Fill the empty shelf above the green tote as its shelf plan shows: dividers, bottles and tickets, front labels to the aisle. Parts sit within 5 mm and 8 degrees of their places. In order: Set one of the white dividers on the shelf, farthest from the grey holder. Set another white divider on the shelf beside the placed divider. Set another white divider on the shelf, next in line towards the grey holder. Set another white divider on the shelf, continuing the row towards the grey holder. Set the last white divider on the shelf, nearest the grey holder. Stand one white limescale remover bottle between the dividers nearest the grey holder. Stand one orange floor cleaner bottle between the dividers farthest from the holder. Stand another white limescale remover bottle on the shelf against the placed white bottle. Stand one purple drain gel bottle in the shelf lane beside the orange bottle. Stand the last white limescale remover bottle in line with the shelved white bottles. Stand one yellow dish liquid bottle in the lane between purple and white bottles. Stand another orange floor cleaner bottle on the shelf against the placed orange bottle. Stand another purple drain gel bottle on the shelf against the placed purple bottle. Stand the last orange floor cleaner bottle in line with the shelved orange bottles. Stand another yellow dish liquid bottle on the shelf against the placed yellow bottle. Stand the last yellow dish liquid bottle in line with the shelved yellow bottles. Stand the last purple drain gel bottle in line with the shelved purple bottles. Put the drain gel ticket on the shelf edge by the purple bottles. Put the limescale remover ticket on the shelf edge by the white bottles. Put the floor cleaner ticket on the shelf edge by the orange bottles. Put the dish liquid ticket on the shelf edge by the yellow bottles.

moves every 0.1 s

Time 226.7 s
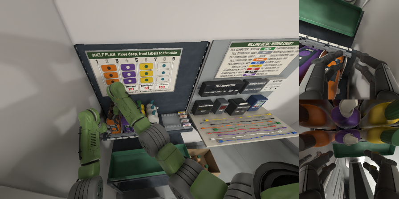C541 R457640354501600500600499509081t518451647i518547647m482547647r482453647e505595297 L420663342496599516408503461029t519523647i518477647m482477647r482523647e442628262

R513489465499506500500e513499476 L501497499e500501502
R524493473500514499500 L501491502501500501500
R535497483501521499500 L501482506
R544502493501527500500 L501468510502500500500
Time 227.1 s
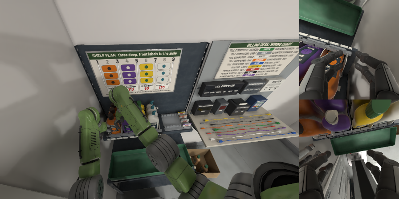C541 R466637344500600501600500491090t518447647i518553647m482552647r482448647e513599287 L420661344495598517408502461029t519523647i518477647m482477647r482523647e442628264

R547505499502531501500 L500455515504501500500
R549507504502533501500 L500447519505501501500
R549508506502533501500 L501443522505500501500
R548508508502533501500 L503441525505500500500
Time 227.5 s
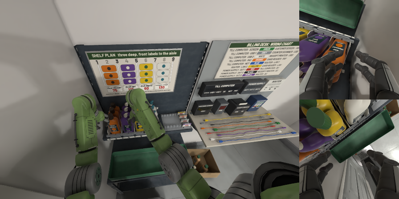C541 R485640345499600505585504448090t518447647i518553647m482552647r482448647e524606282 L419640352495597523407504462029t519523647i518477647m482477647r482523647e440617272

R547509509502532501500 L503442527505500500500
R547509509502532502500 L503444528505500501500
R548509509502533503500 L504445528505500501500
R547508509502532503500 L505448525505500501500
